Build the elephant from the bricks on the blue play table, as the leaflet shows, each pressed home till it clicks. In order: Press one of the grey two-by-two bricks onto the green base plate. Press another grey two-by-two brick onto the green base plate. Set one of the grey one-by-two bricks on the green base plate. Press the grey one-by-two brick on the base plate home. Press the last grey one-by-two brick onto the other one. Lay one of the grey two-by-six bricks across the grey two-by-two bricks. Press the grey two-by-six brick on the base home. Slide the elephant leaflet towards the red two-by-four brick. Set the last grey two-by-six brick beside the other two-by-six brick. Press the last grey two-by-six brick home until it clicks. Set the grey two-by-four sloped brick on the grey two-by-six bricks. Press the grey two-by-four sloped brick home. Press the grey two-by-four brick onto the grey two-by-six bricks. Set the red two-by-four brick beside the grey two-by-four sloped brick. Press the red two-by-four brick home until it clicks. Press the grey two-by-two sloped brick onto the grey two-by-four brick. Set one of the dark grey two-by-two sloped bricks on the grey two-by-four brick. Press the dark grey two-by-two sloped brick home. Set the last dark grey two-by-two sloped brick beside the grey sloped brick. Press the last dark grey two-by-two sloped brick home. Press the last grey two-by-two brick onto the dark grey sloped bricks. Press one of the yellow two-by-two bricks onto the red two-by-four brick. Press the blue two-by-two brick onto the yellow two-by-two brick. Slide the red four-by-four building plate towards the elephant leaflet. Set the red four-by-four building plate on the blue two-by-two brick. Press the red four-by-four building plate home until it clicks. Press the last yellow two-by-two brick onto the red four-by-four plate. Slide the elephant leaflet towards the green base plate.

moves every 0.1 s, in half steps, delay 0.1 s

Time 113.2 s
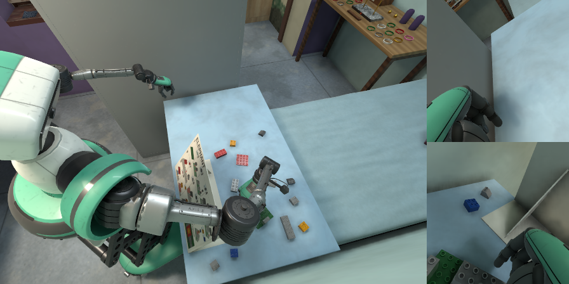C558 R536727310509598485417500444022t515521624i515569626m507545563r490542556l478541551e512637277 L430708465500600500414500450013t515473624i515433625m507457574r490460566l479461560e339635414

R482506481519500513500m499500506r500499505
R492514492510500509500m499500506l501499506
R497522497r500500502
R500530500m500500502r500500502l501499504
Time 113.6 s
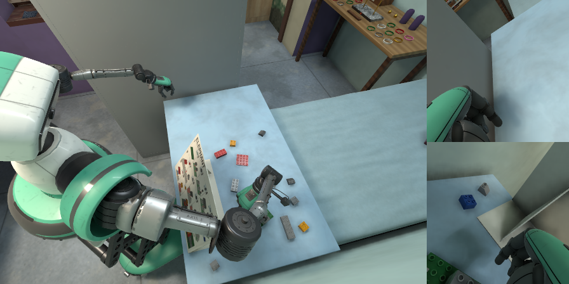C558 R532729307500600500417500444025t514519624i515575626m506544572r490540562l478540556e512635269 L430708464500600500414500450013t515473624i515433625m507457574r490460566l479461560e339635414

R500534500m500500501r500500502
R499534498m500500501r500500502
R497534495t500499501r500500502
R499534496
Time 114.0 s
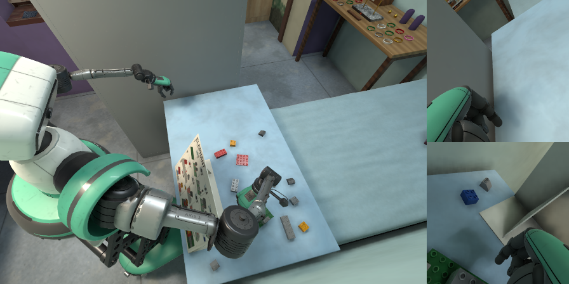C558 R532731307502600501417502445024t515520623i515575626m506543574r490540564l479539559e512636270 L429708464500600500414500450013t515473624i515433625m507457574r490460566l479461560e339635414

R501528496497498505500
R499506496
R499482496t500497502
R500470498
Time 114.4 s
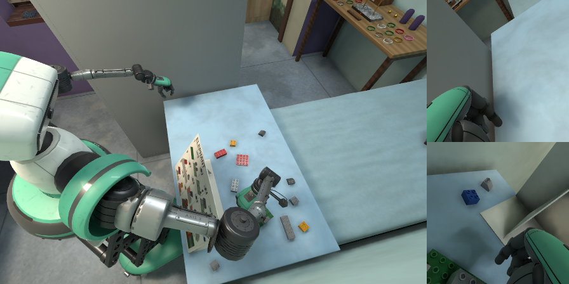C558 R532731307503600501417503444025t515520624i515575626m506543574r490540565l479539559e511636269 L429709464500600500414500450013t515473624i515433625m507457574r490460566l479461560e339635414

R503464503
R519478515t500501500 L496498499
R536492528t500501499
R531502524
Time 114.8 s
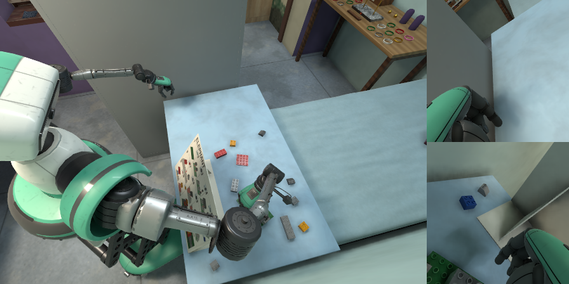C558 R535726309500600500417500444026t515518625i515575626m506543574r490540565l479539559e512634269 L430708464500600500414500450013t515473624i515433625m507457574r490460566l479461560e339635414

hold
hold
hold
hold
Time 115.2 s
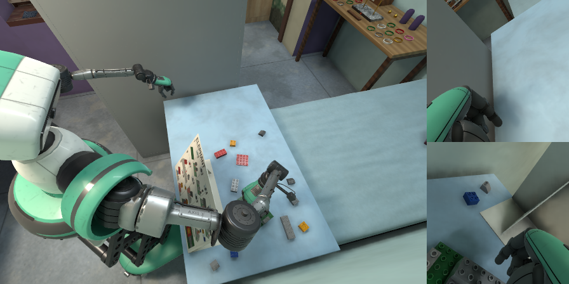C558 R538726311500600500417500444025t515519624i515575626m506543574r490540565l479539559e512637273 L430708464500600500414500450013t515473624i515433625m507457574r490460566l479461560e338635414

R500500500
Rt500499500i500502500m500500501
Rt500493501i501509501m500501509
Rt500482501i503519501m499514535
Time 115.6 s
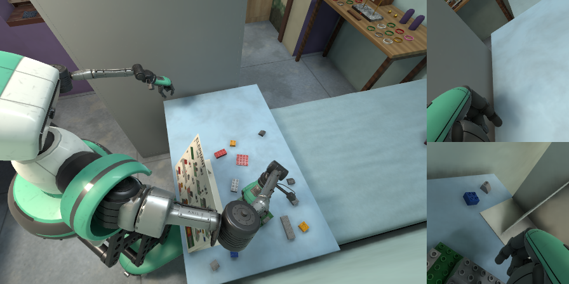C558 R538726311500600500417500444026t515518624i515576626m506543575r490540565l479539559e512637273 L430708464500600500414500450013t515473624i515433625m507457574r490460566l479461560e338635414

Rt500476500i506525499m499537547
Rt500477498m500558539
Rt500484497i506513497m501545518
Rt500492498m501530503
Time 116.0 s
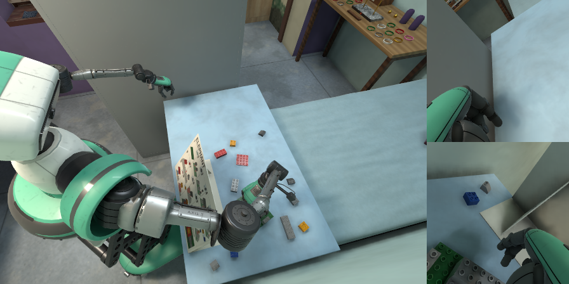C558 R538726311500600500417500444086t515493624i521601625m505587625r490540565l479539559e512637273 L430708464500600500414500450013t515473624i515433625m507457574r490460566l479461560e338635414

Ri502503499
hold
hold
Rm500501500
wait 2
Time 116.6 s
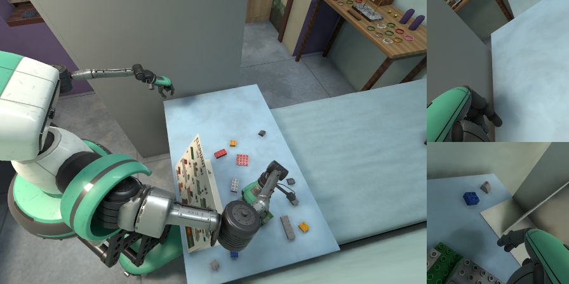C558 R538726311500600500417500444096t515488623i524606624m506606625r490540565l479539559e512637273 L430708464500600500414500450013t515473624i515433625m507457574r490460566l479461560e338635414

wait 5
R493478502500502500500t500506501i500496501m500498500e504482493
R484454504500504500500t500512501i500488501m500493500
R471426507500508500500t500517501i500484501m500488500
R458406510500510500500t500514500i500486500m500488500
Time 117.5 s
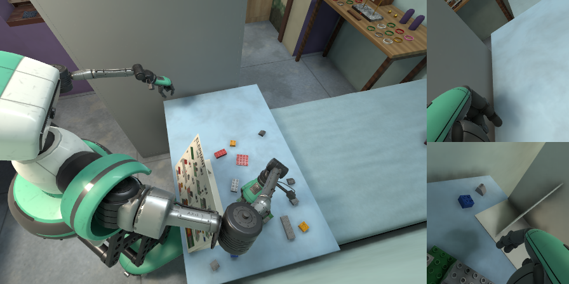C558 R536720311500600500416500446088t515496624i523597625m506602625r490540565l479539559e513633271 L430708464500600500414500450013t515473624i515433625m507457574r490460566l479461560e338635414

R453390515500512500500t500514500i500487500m500488500
R449382516500514502500t500513500i500486500m500488500
R449380516500514502500t500507500i500494500m500488500
R447382516500514502500t500505500i500495500m500488500
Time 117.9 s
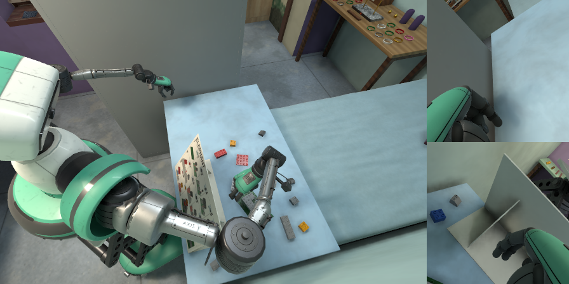C558 R526698314500600500412500453055t515513624i523580625m506586625r490540565l479539559e511625262 L430708464500600500414500450013t515473624i515433625m507457574r490460566l479461560e338635414

R440386518500514502500t500503500i500498500m500495500
R431390520500514502500t500498500i500500501
R422398524500514502500t500507499i500496500m500497499
R414410524500512502500t500501500i500499500m500498500
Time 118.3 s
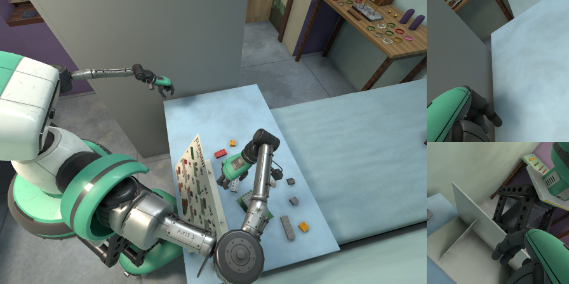C558 R513675318501600500408500462048t515515624i524578626m506579625r490540565l479539559e509619255 L430708464500600500414500450013t515473624i515433625m507457574r490460566l479461560e338635414

R416426525500512502500t500507499i500496499m500496499
R422444522500510502500t500498501i500501500m501500501
R442470519501508502500i500501500
R462492513
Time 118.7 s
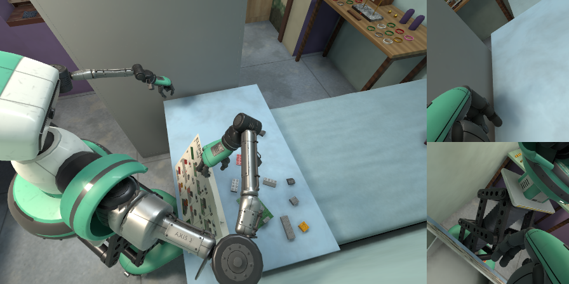C558 R498662322501600499405500468040t515520624i523575625m506575625r490540565l479539559e509617254 L430708464500600500414500450013t515473624i515433625m507457574r490460566l479461560e338635414

R482500506t500499500
hold
R500500500
hold
hold
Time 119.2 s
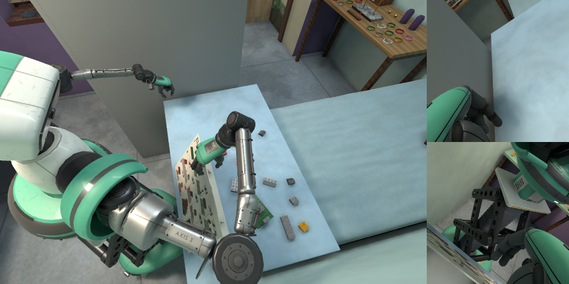C558 R493661324500600500405500470045t515517624i523576625m507577626r490540565l479539559e509617254 L430708464500600500414500450013t515473624i515433625m507457574r490460566l479461560e338635414

hold
R500512500496504507500
R502526500494506515500
R504538501492510525500
R506542501493510527500
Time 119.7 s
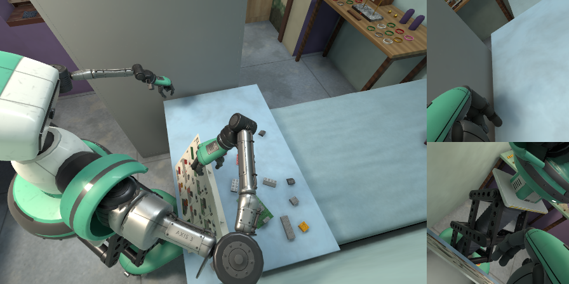C558 R493664324495600498404494472045t515517624i523576625m507577626r490540565l479539559e509618255 L430708464500600500414500450013t515473624i515433625m507457574r490460566l479461560e338635414

R504540501495508519500
R500532500498504510500
R498516500
hold
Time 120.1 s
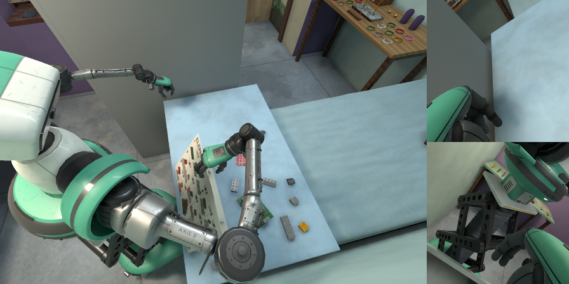C558 R493671324480598495405480478045t515517624i523576625m507577626r490540565l479539559e510620256 L430708464500600500414500450013t515473624i515433625m507457574r490460566l479461560e338635414

R500500498500500500500
hold
R500502500t500503500i500498500m500496499
R498514500t500505500i500496500m500494499
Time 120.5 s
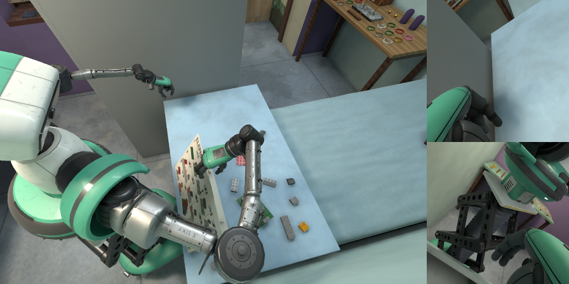C558 R493672324480598495405479478045t515517624i523576625m507577626r490540565l479539559e510620256 L430708464500600500414500450013t515473624i515433625m507457574r490460566l479461560e338635414

R494528499i500495500
R492534498t500504500i500496500m500495500
R492532498t500504500i500496500m500496500
R495526497t500504500i500496500m500496500
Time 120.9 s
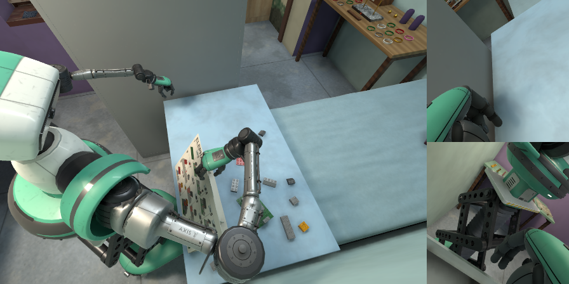C558 R492677324480598495405479478035t515522624i523572625m507571625r490540565l479539559e510621257 L430708464500600500414500450013t515473624i515433625m507457574r490460566l479461560e338635414

R496518499t500504500i500496500m500496500
R498508500t500504500i500496500m500496500
Rt500504500i500496500m500496500
Rt500505500i500496500m500496500
